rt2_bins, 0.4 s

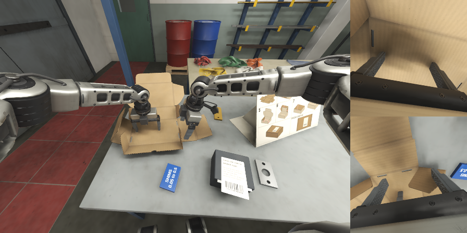R 460 -103 72, 2 21 -98, -100 4 -1, 100. L 526 73 15, 0 0 -100, -5 -100 0, 103. Base. Head -8 44. Camera 119 -11 476, 72 -10 -69, -14 -99 0

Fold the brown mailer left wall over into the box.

0 107 141 140 98 137 127 24 128 128 128 128 128 128 14 128 128 128 128 128
